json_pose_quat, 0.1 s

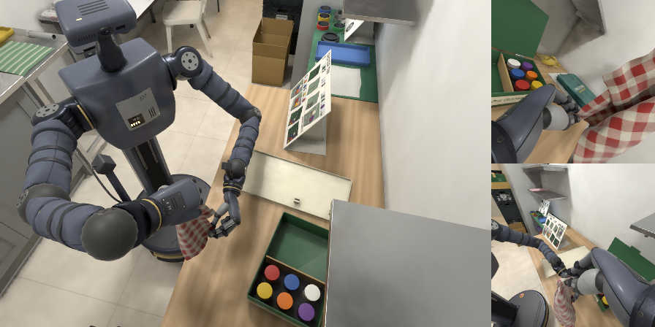R 545 -101 473, -54 21 -82, 31 95 4, 0, tips 15 41 125, 25 49 125, 6 48 126, -10 43 56, -22 42 51. L 553 -57 186, 0 -97 -26, -100 0 0, 0, tips 14 -41 125, 23 -51 125, 7 -51 126, -10 -43 56, -22 -41 51. Base. Camera 874 -206 1002, -44 40 -81, 67 74 0
{"right": {"position": [0.545, -0.101, 0.473], "rotation": [0.294, -0.144, -0.943, -0.065], "gripper": 0.000, "thumb": [0.015, 0.041, 0.125], "index": [0.025, 0.049, 0.125], "middle": [0.006, 0.048, 0.126], "ring": [-0.010, 0.043, 0.056], "little": [-0.022, 0.042, 0.051]}, "left": {"position": [0.553, -0.057, 0.186], "rotation": [0.431, 0.562, -0.560, 0.429], "gripper": 0.000, "thumb": [0.014, -0.041, 0.125], "index": [0.023, -0.051, 0.125], "middle": [0.007, -0.051, 0.126], "ring": [-0.010, -0.043, 0.056], "little": [-0.022, -0.041, 0.051]}, "base": [0.000, 0.000, 0.000]}

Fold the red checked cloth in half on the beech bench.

{"right": {"position": [0.533, -0.125, 0.467], "rotation": [0.294, -0.144, -0.942, -0.066], "gripper": 0.001, "thumb": [0.017, 0.064, 0.115], "index": [0.020, 0.038, 0.121], "middle": [0.005, 0.036, 0.119], "little": [-0.021, 0.042, 0.051]}, "left": {"position": [0.525, -0.059, 0.195], "thumb": [0.018, -0.066, 0.115], "index": [0.021, -0.041, 0.121], "middle": [0.005, -0.038, 0.120], "little": [-0.021, -0.041, 0.051]}, "base": [0.000, 0.000, 0.001]}
